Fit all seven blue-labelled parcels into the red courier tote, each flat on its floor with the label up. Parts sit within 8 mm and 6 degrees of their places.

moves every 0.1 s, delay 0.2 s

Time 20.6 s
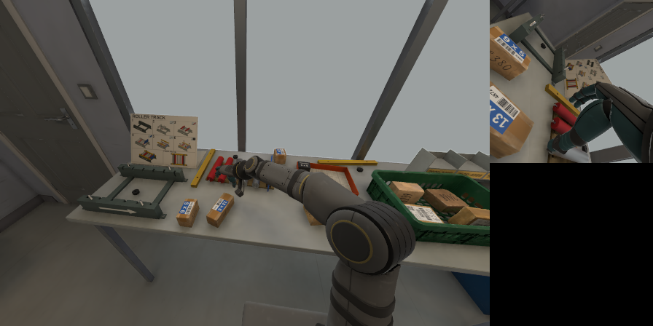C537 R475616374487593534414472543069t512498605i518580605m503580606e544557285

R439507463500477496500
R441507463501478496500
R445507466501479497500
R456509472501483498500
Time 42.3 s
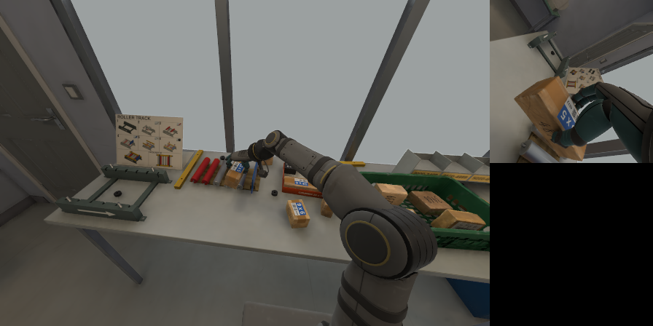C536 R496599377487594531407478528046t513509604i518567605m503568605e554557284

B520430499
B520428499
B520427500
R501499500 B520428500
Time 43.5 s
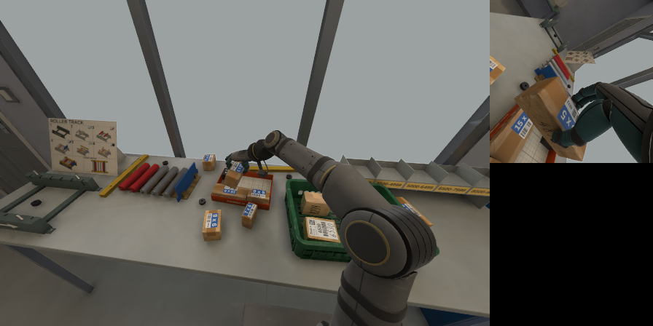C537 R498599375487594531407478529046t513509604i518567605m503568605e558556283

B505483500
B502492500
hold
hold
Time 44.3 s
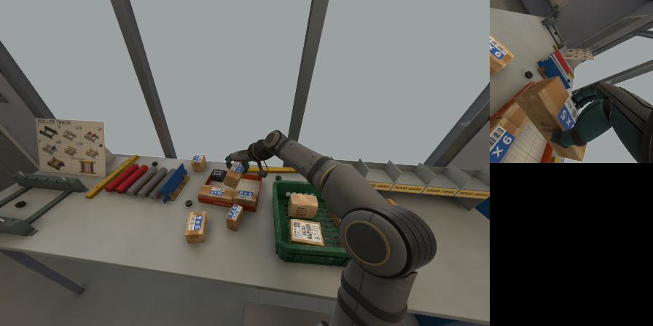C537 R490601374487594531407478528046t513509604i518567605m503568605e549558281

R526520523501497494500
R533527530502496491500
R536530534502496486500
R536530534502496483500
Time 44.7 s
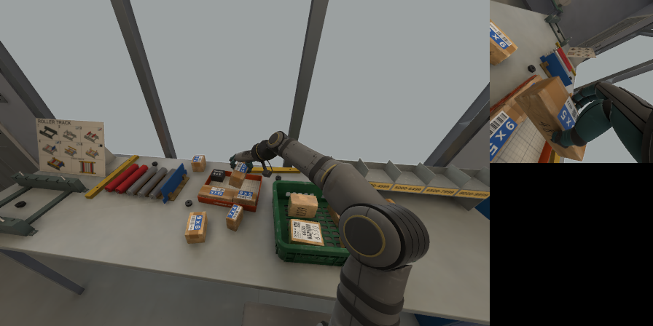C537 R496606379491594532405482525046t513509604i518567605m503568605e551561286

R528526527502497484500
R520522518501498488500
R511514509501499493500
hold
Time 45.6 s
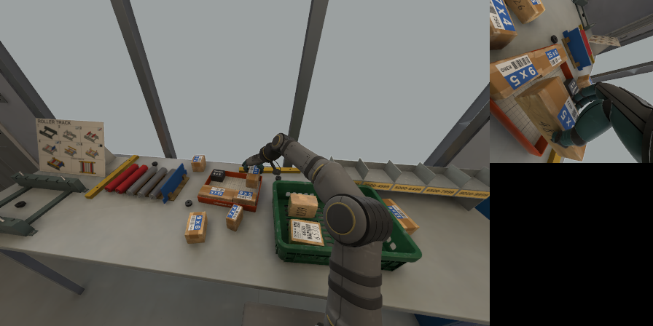C537 R508617390508594534402500521046t513509604i518567605m503568605e550568295

R500515500
R501516500
R501518500
R501521500
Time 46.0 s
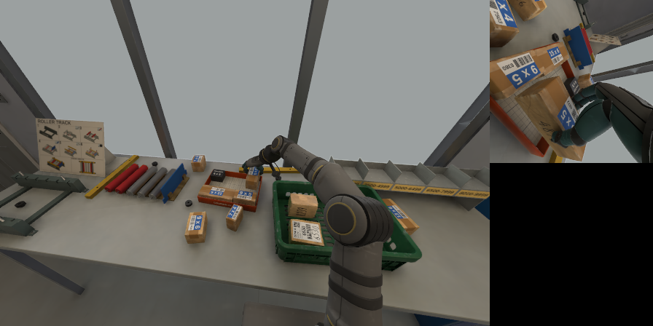C537 R508619390508593535402500522046t513509604i518567605m504568606e551568295

R500524500
R501525499
R502525499
R503524499
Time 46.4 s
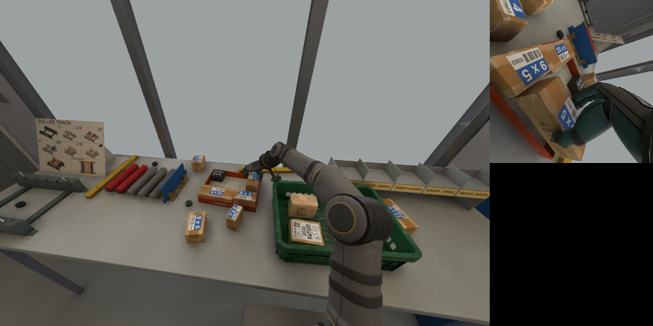C537 R508626390508593535402500522046t513509604i518567605m504568606e552569296

R503520499500500499500
R502516500
hold
R501504500
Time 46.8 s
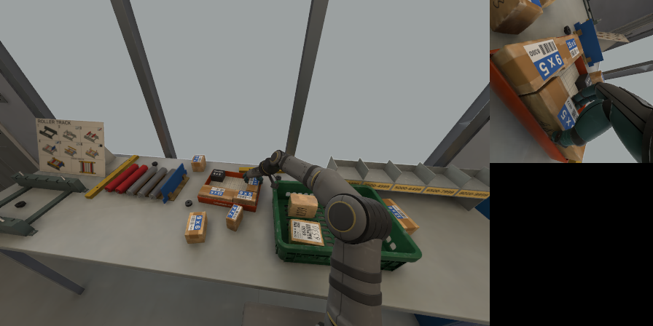C537 R508634390508593535402500522046t513509604i518567605m504568606e553571298

hold
hold
Rt500506500i500496500m500498500
Rt501500500i500500501m500499500
Rt500499500i500501500m500501500
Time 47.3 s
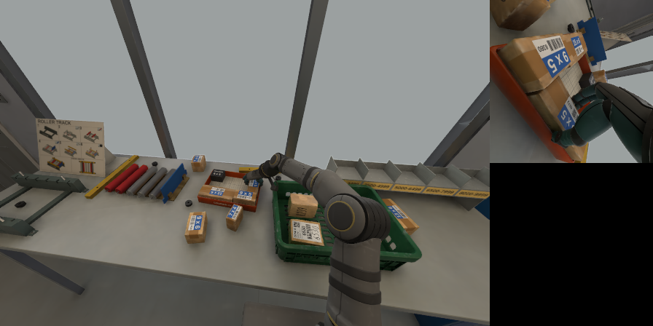C537 R508636390509593535402501522046t513509604i518567605m504568606e553571298

Rt500499500i500502500m500502500
Rt500498500i500502500m500503500
Rt500498500i500503500m500503500
Rt500495500i500505500m500505500
Rt500497500
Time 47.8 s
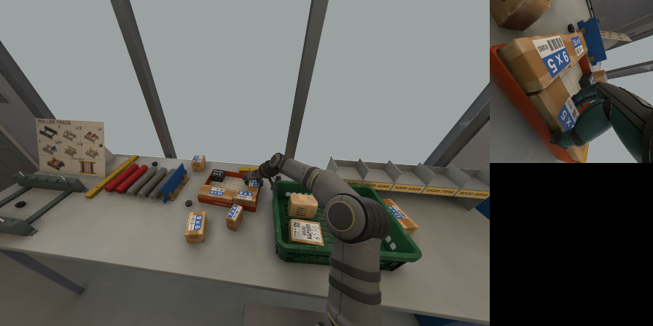C537 R508636390509593535402501522051t513506605i518570606m504570606e553571298

Rt500499500
hold
hold
hold
R501491500
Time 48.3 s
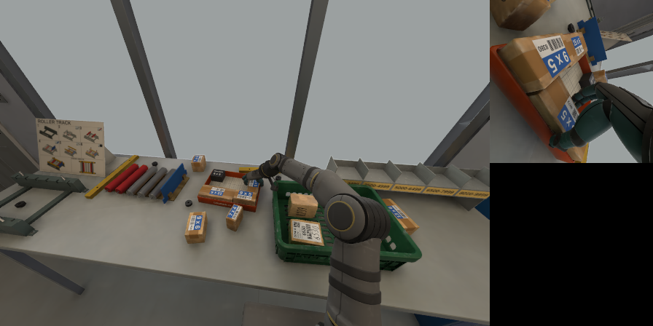C537 R508636390509593535402501522059t513503605i518575606m504575606e553571298

R501481500
R501465500
R502453499500501501500
R510446498500505502500
R520445497501510504500t500497500i500504500m500504500
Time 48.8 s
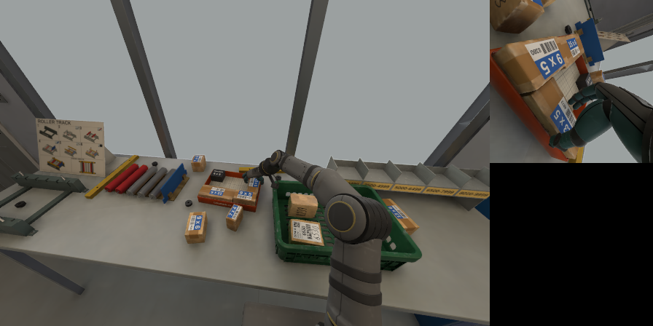C537 R508630390509593535402501522059t513503605i518575606m504575606e552569296

R531451495501517506500t500491500i500509500m500509500
R538459494501521507500t500491500i500509500m500509500
R543466493501523508500
R545469493501524508500
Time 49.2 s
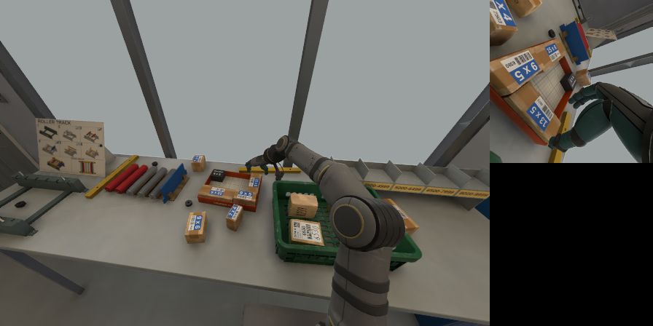C537 R515613389509593535406497533071t513498605i518581606m504581606e552563289

R546470493501525508500
R546472493502525508500
R547478496502525508500
R548487499502525508500
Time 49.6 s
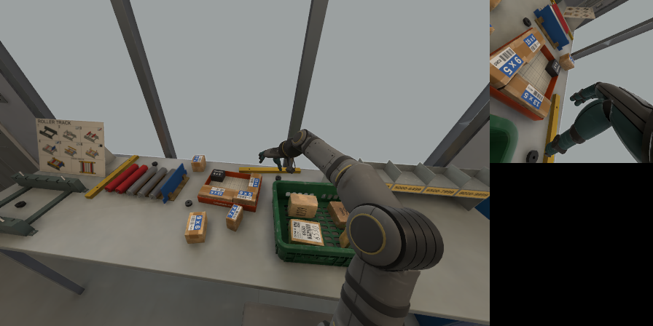C537 R528603387510594533418488557078t513494604i518585606m504584606e553558279

R549495503502524508500
R550501505502525508500m500500499
R551504506502524508500
R551505506502525508500
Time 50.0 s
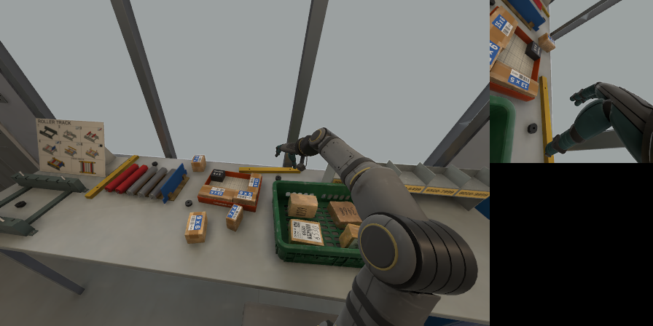C537 R543599387510594533438480576078t513494604i518584606m504584606e553556275

R552503504502524508500
R552500501502525508500
R552495498502524509500
R551492496503525509500
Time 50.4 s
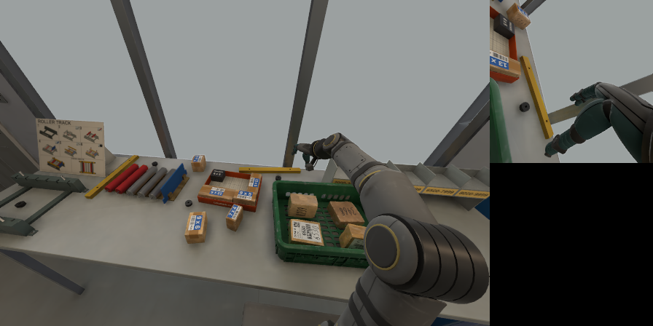C537 R560601388510594532463474589078t513494604i518584606m504584605e554556274

R551490495503524509500
R551491494503524508500
R551492492503524508500
R550494490502524509500
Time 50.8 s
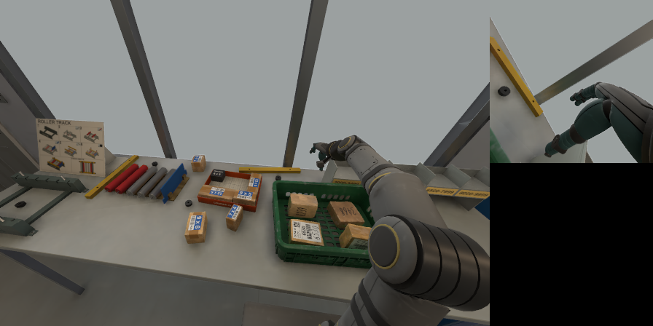C537 R576598387509594532490469595078t513494604i518584606m504584605e554556273

R549495487502524509500
R548496485503524509500
R548496483503525509500
R546496482503525509500
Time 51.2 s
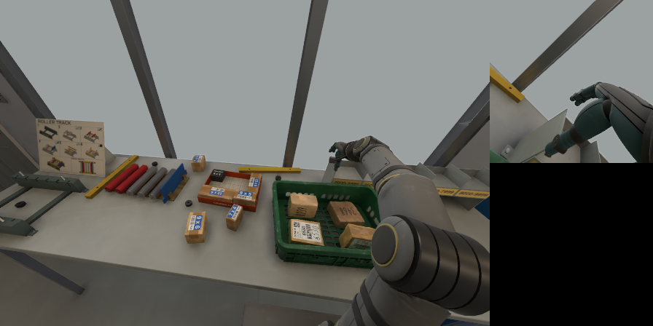C537 R590597384508594532515467593078t513494604i518584606m504584605e554556273

R545495481502524510500
R543494479502524510500
R541492477502524510500
R539490475503524510500
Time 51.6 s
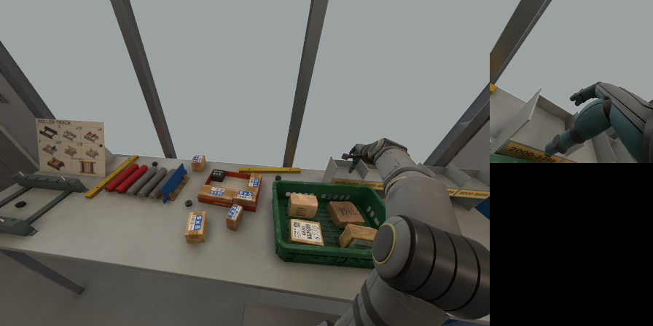C537 R606595378507594532546468583078t513494604i518584606m504584605e554555272

R538490474503524510500
R538492474503523511500
R538502474502523511500
R537513475502523511500
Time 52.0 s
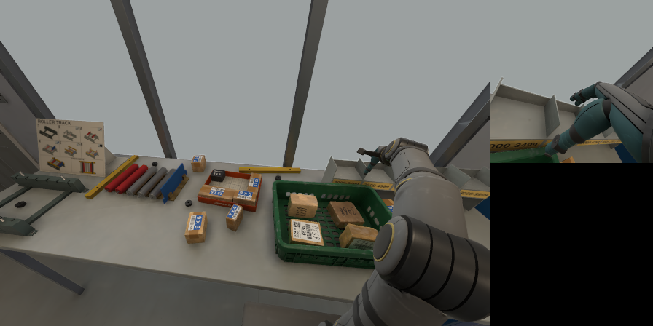C537 R619592370505594534569472567078t513494604i518584606m504584605e554555272

R535525475501524511500
R534534475501524511500
R533540475501523511500
R534543475502523512500
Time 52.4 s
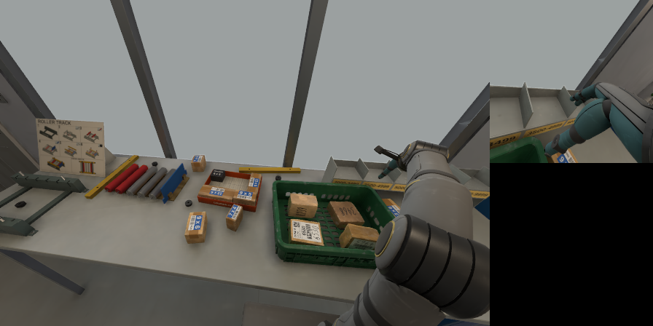C537 R629595363502594535585480549078t513494604i518584606m504584605e555556273

R534543475501523512500
R532543476501523511500
R526544480500519509500
R519544486500514506500
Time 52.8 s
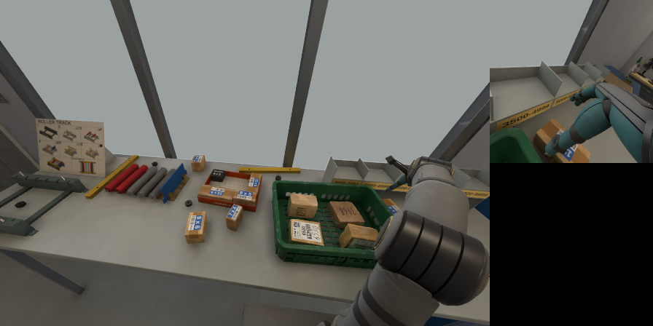C537 R641610354498593536597493523078t513494604i518584606m504584605e559559277

R511541492500508504500
R505536496
R502524498
hold
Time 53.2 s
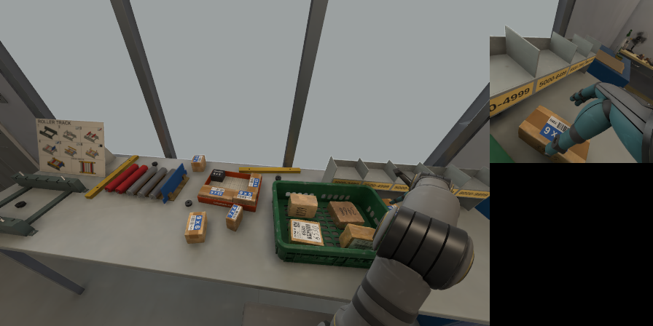C537 R646622350497593537600500508078t513494604i518584606m504584605e562561281

hold
hold
hold
hold
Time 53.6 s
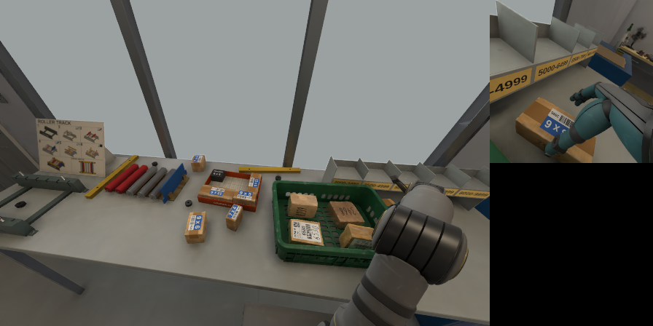C537 R647628350497593537600500507078t513494604i518584606m504584605e563562282

hold
R499500501
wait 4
R500506500t500504500i500498499m500497500
R500512500
R500518500i500498499
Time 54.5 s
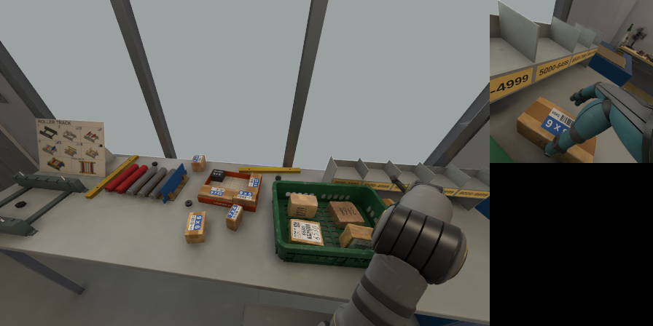C537 R646628350497593537600500507078t513494604i518584606m504584605e563562282

R500518501t500503500i500499500m500498500
R500518500t499500500
R500516500t500499500
R500511500t500499500
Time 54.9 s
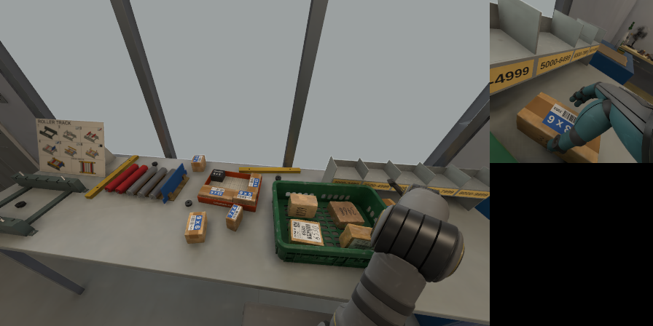C537 R646633350497593537600500507070t513499605i518581605m504581605e563563283

hold
hold
R500501500t500502500i500498500m500497500
Rt500504500i500496500m500494500
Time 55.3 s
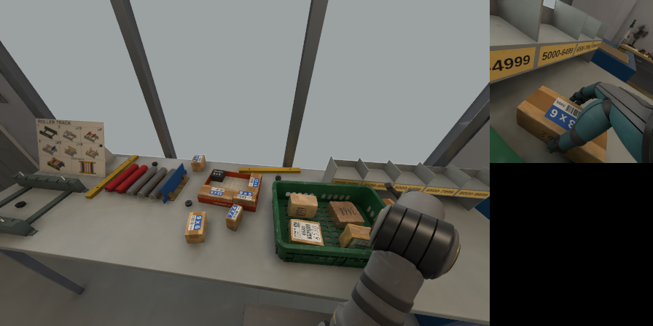C537 R646636350497593537600500507071t513498605i518581605m504581605e564564284

Rt500504500i500496500
Rt500504500i500496500m500495501
Rt500504500i500496500m499500500
Rt500504500i500496500
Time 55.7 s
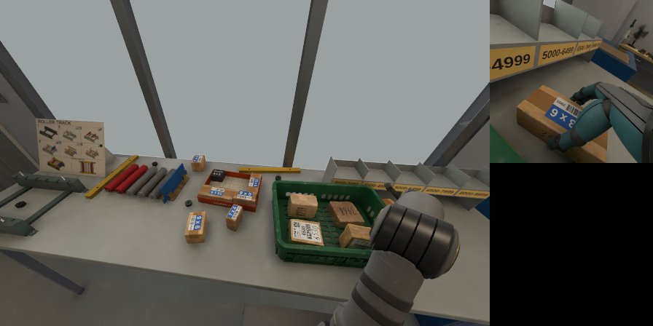C537 R646637350497593537600500507063t513501605i518577605m504576605e564564284

Rt500499500i500496500m500501500
Rt500502500i500499500m500498500
Rt500507500i500496500m500497500
Rt501513500i500494500m500495500
Rt501511500
Rt501512500i500492500m500495500
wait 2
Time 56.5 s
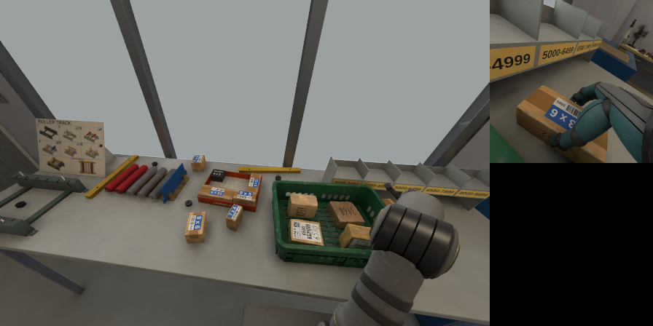C537 R646637350497593537600500507057t513504605i518573605m503574605e564564284

R500490501
R500480501
R500463501
R500450500
R500436499
R500428499
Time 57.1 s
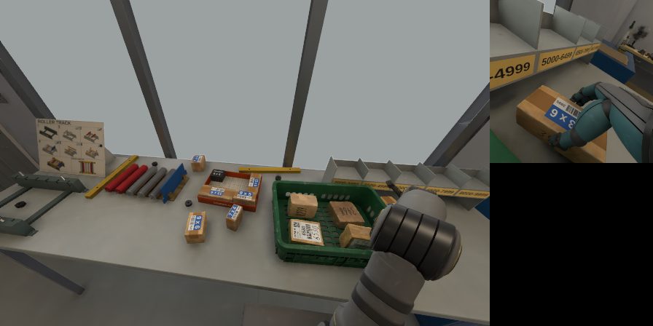C537 R646632350497593537600500507057t513504605i518573605m503574605e563563283

R500424499
R499423501
R491428506500498498500
R480436514500495496500
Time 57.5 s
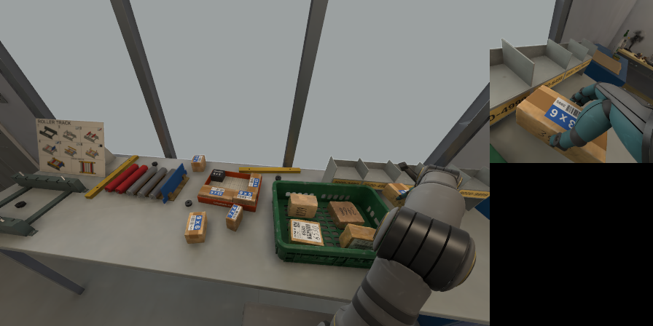C537 R646611350497593537600500507057t513504605i518573605m503574605e561560279

R464454525500491493500
R451471534500488491500
R441483540500486489500
R437489543500486489500
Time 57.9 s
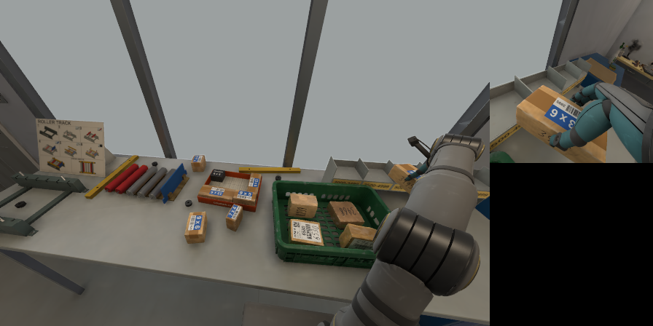C537 R642591353499593537599497511057t513504605i518573605m503574605e559559278

R436491542500486489500
R435493541499486490500
R434495539499486491500
R432497537498486492500
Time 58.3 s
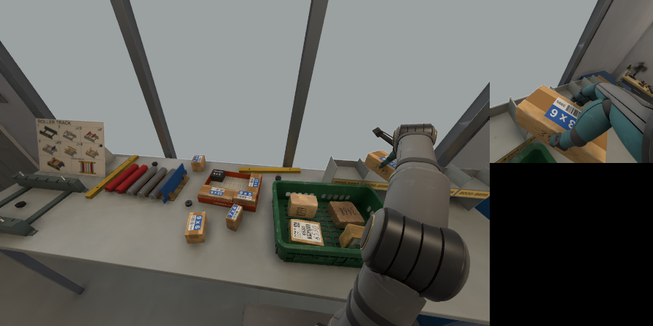C537 R623586366505593537595485526057t513504605i518573605m503574605e551556276

R431500535498486493500
R430502532498486494500
R429505527497486495500
R428508522497485496500
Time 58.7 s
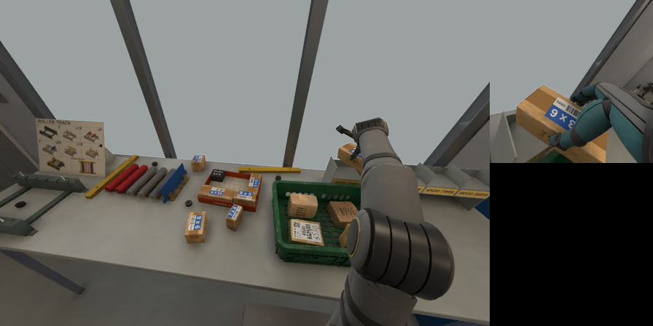C537 R602585378508593536588477540057t513504605i518573605m503574605e546556276

R427510518496485497500
R427512515496485497500
R426513511496485499500
R426514507495484500500
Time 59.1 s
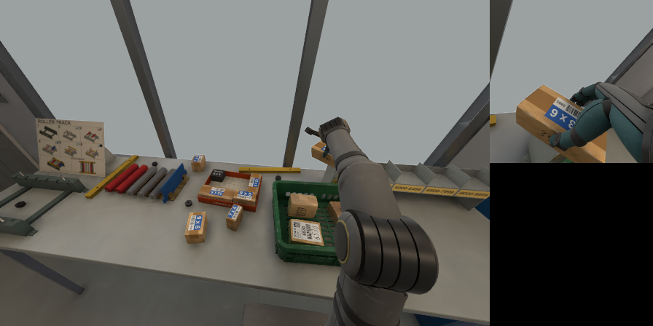C537 R576588386507594534578474556057t513504605i518573605m503574605e541555276

R426513505495483502500
R427513504495483503500
R427513506494482504500
R427512509494482505500
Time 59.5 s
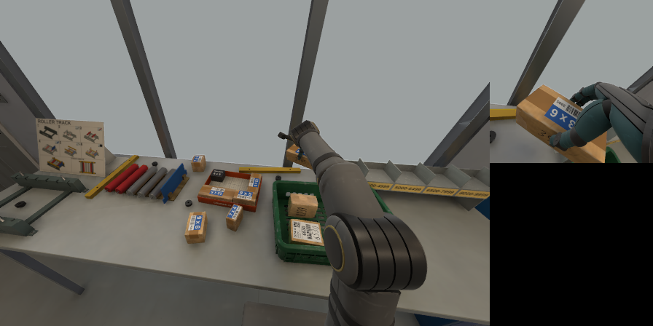C537 R552592389502595530567477570057t513504605i518573605m503574606e537556276

R428512512494481507500
R429513515495481508500
R431518518495482510500
R433523520496482510500
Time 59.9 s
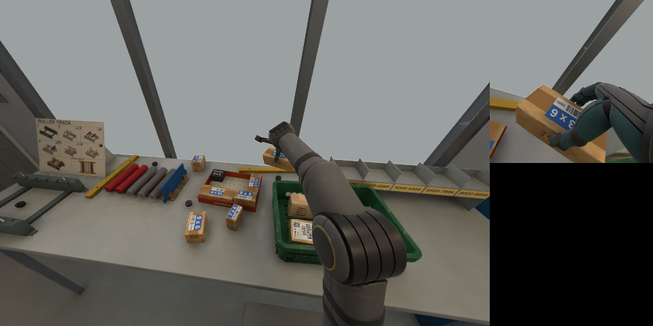C537 R529597391491597523553485584057t513504605i518573605m503574606e534558281

R435529522496483511500
R437531522497483511500
R440532522498484512500
R444532521498485511500
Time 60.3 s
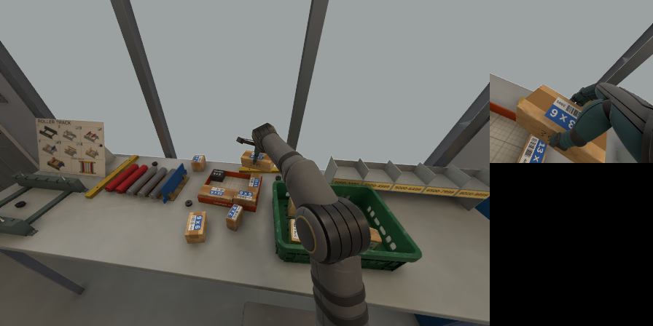C537 R509603397479596516539493592057t513504605i518573605m503574606e532562288

R459532516499489509500
R475530510
R490521504
hold
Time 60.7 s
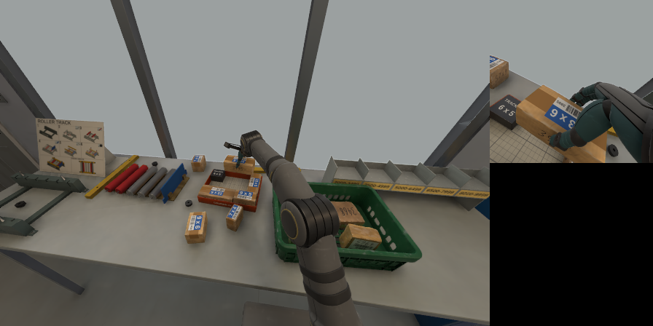C537 R489615403465593508522500597057t513504605i518573605m503574606e529573300

R500503500
hold
hold
hold
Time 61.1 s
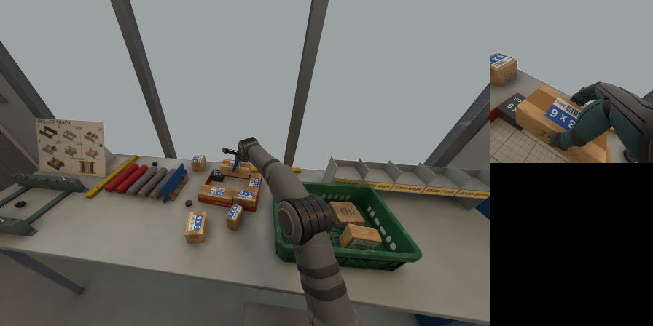C537 R487619404464593508521500598057t513504605i518573605m503574606e528574300

hold
hold
R502498499
hold
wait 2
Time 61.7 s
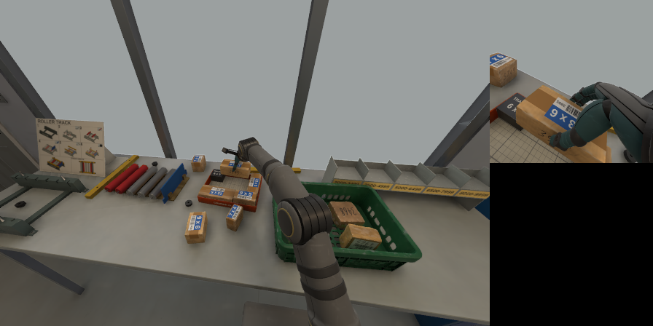C537 R487619404464593508521500598057t513504605i518573605m503574606e528574300

R502504501500500499500
R502509502e503504504
R502513502
R502513501500500499500
R501514500
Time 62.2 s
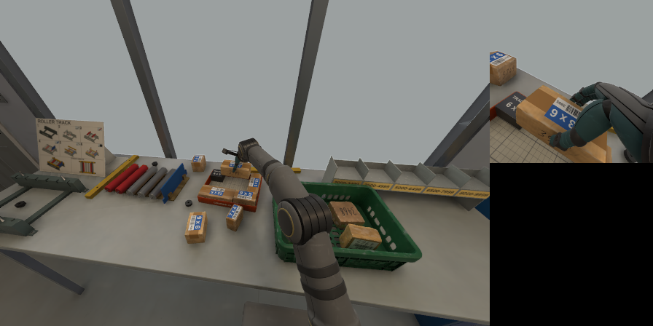C537 R488621404465593508521500598057t513504605i518573605m503574606e529574301

R501516499
R501518500
R502520500
R502520501
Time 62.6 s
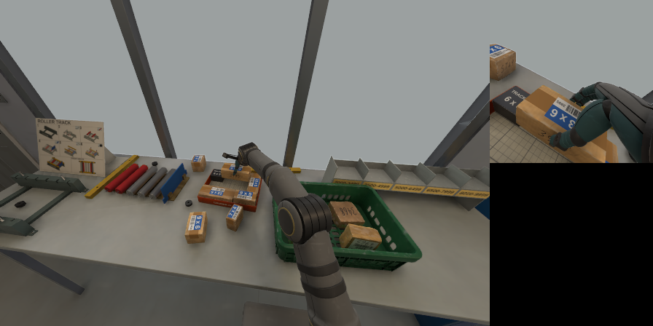C537 R488626404465593508521500598057t513504605i518573605m503574606e529575301

R502520502
R502516502
R501513501
hold
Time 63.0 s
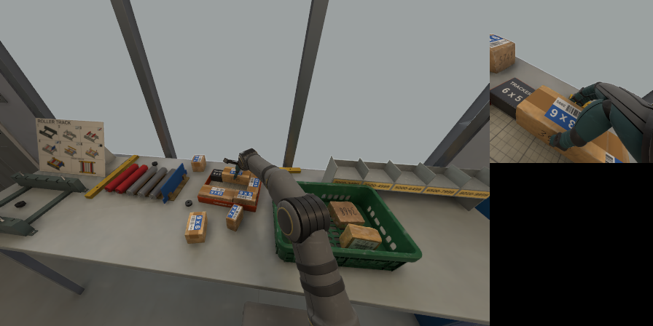C537 R488633405465594508521500598057t513504605i518573605m503574606e529577303

hold
Rt499512500i499493500m501495499
hold
hold
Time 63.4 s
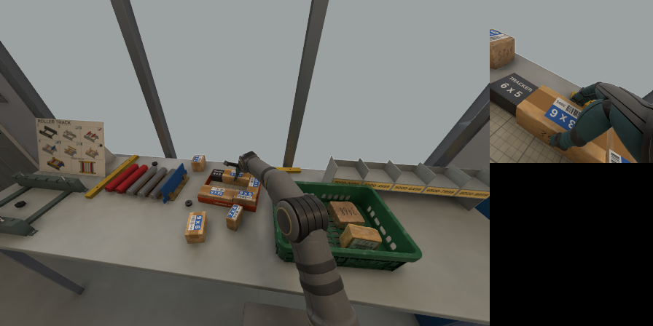C537 R488635405465594508521499598057t513504605i518573605m503574605e528577303

hold
R501500500t501509500i500495500m500497500
Rt500504500i500498500m500499500
Rt500499500i500501500m500501500
Rt500499500
Rt500499500i500502500m500502500
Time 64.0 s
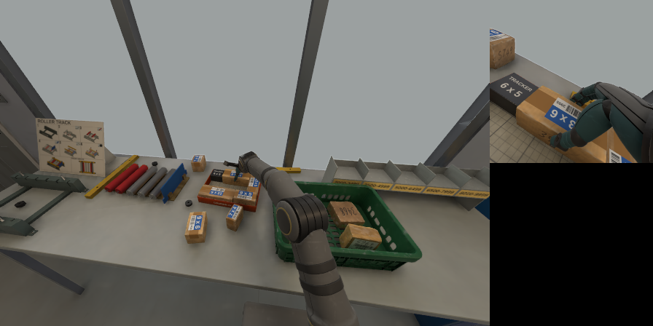C537 R488635405465593508521499598058t512503605i518573605m504574605e528577303

R501499500t500498500i500503500m500503500
Rt500496500i500504500m500505500
Rm500505500
Rt501499500i500503500
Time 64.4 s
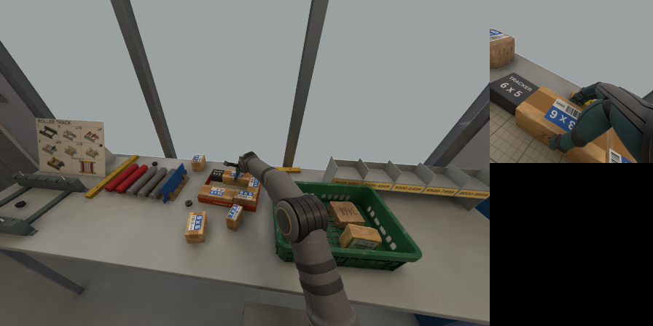C537 R488635405466594508521499598063t511501604i518576605m504576605e528577303

Rt501500500
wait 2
R501492500
R501483499
R500471497502499499500
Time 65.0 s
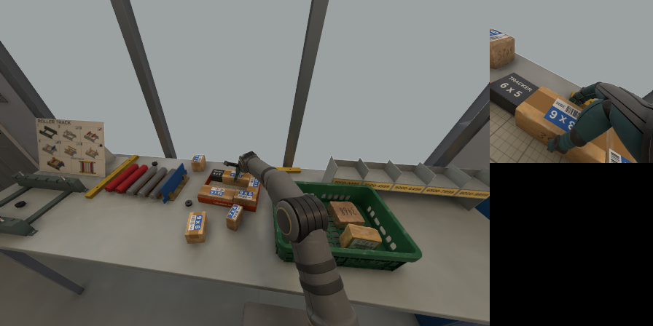C537 R488635405465594508521500598069t512499604i518580605m504580605e528577303

R497465494504499497500t500497500i500503500m499503500
R493467489509498493500t501492499i500508499m499508500
R489475483513498490500t501487496i500513496m500514498
R486480479516497488500t500484493i500516493m500517494
